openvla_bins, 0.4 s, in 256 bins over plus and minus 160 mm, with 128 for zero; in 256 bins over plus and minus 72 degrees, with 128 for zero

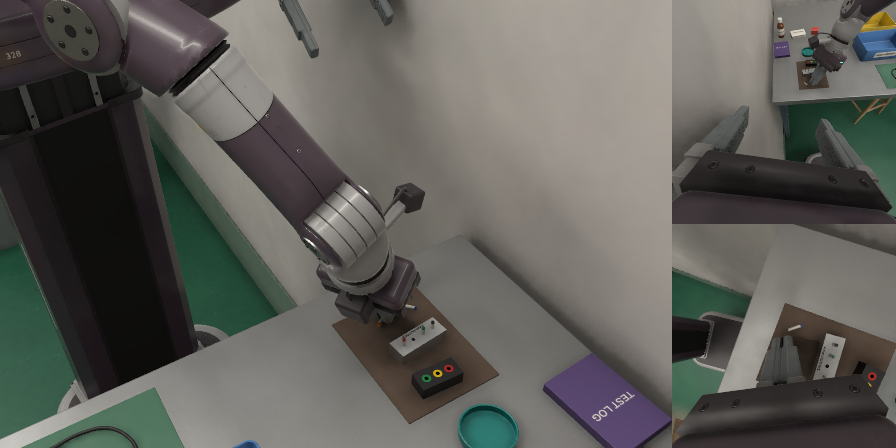R 57 97 854, 23 44 87, 88 29 -38, 3. L 16 -246 921, 44 89 -10, -90 43 -12, 94. Camera 1470, -3 -76 -65

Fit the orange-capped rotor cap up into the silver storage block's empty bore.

128 123 123 123 128 125 0 128 128 128 128 128 128 255
